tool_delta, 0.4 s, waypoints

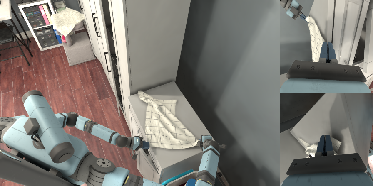R 391 1252 564, -3 81 59, 4 59 -81, 2. L 33 1275 545, 93 38 0, -38 93 0, 2. Camera 2162, -1 79 61, 100 1 0

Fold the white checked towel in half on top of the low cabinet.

R500497499500501500498 L498498497500500500498
